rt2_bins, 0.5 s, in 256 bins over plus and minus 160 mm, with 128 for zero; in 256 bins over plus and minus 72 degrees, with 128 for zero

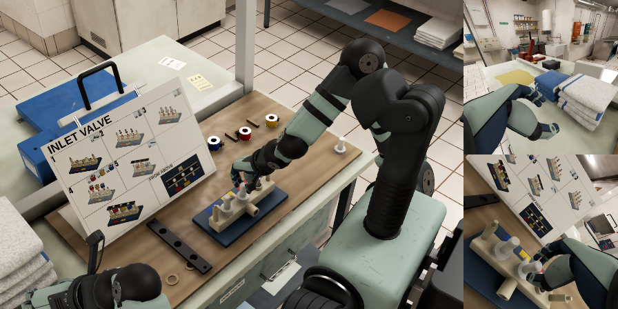R 435 -99 109, 0 0 -100, 98 -20 0, 24, tips 12 21 104, 20 57 105, 5 57 105, -9 35 48. L 480 440 268, 63 -31 -71, -45 -89 0, 44, tips 13 -11 104, 19 -67 105, 5 -68 105, -8 -33 56. Camera -71 648 1060, 43 -59 -68, -81 -59 0

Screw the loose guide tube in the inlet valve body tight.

0 128 126 111 127 128 198 117 128 124 128 128 133 128 129 133 128 128 127 131 128 127 128 128 128 128 115 128 128 128 128 128 128 128 128 128 128 128 128
